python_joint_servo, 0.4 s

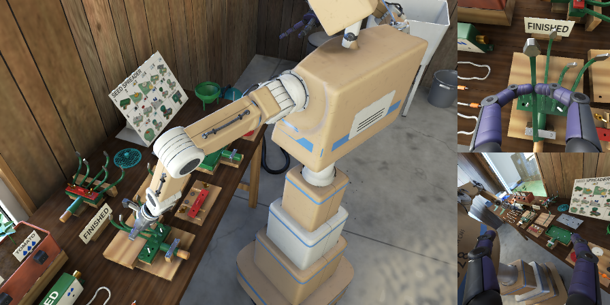R joints 66 59 -37 124 -57 29 -157, 338 -123 1351, 7 91 -40, 86 -26 -44, 126, tips 0 -74 146, 0 74 147. L joints 34 96 -104 95 7 -19 -147, 210 689 959, 42 34 -84, 63 -78 0, 2, tips 0 10 131, 0 -9 131. Torso joints 695. Base. Camera -494 821 1955, 56 -43 -71, -61 -79 -1
right.servo_j([1.153, 1.033, -0.642, 2.165, -0.995, 0.502, -2.739])
right.gripper.move(0.126)
right.move_thumb(0.000, -0.074, 0.146)
right.move_index(0.000, 0.074, 0.147)
left.servo_j([0.585, 1.676, -1.816, 1.650, 0.130, -0.323, -2.565])
left.gripper.move(0.002)
left.move_thumb(0.000, 0.010, 0.131)
left.move_index(0.000, -0.009, 0.131)
torso.move(0.695)
base.move(0.000, 0.000, 0.000)

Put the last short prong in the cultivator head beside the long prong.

right.servo_j([1.152, 1.036, -0.640, 2.166, -0.993, 0.504, -2.739])
left.servo_j([0.504, 1.497, -1.884, 1.444, 0.256, -0.303, -2.498])
left.gripper.move(0.000)
left.move_thumb(0.000, -0.008, 0.117)
left.move_index(0.000, 0.017, 0.110)
